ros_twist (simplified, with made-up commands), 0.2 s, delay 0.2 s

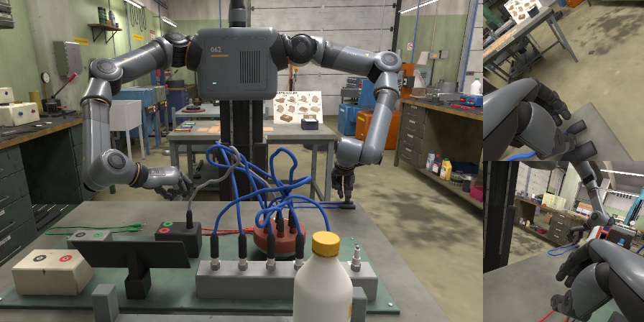R 432 -152 126, -49 16 -86, -32 88 35, 21, tips 17 28 123, 25 66 125, 6 66 124, -13 40 67. L 207 386 34, 1 9 -100, 100 3 2, 22, tips 17 -28 124, 25 -66 125, 6 -66 124, -13 -40 66. Base. Camera 1281 106 473, -96 -8 -28, -8 100 -1

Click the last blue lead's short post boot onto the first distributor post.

right_twist: {linear: {x: 0.000, y: 0.000, z: 0.000}, angular: {x: 0.00, y: 0.00, z: 0.00}}
right_gripper: {position: 0.021}
right_thumb: {thumb_x: 0.000, thumb_y: 0.000, thumb_z: 0.000}
right_index: {index_x: 0.000, index_y: 0.000, index_z: 0.000}
right_middle: {middle_x: 0.000, middle_y: 0.000, middle_z: 0.000}
right_ring: {ring_x: 0.000, ring_y: 0.000, ring_z: 0.000}
left_twist: {linear: {x: 0.001, y: 0.001, z: -0.026}, angular: {x: 0.00, y: 0.00, z: 0.00}}
left_gripper: {position: 0.022}
left_thumb: {thumb_x: 0.000, thumb_y: 0.000, thumb_z: 0.000}
left_index: {index_x: 0.000, index_y: 0.000, index_z: 0.000}
left_middle: {middle_x: 0.000, middle_y: 0.000, middle_z: 0.000}
left_ring: {ring_x: 0.000, ring_y: 0.000, ring_z: 0.000}
cmd_vel: {linear: {x: 0.000, y: 0.000}, angular: {z: 0.00}}
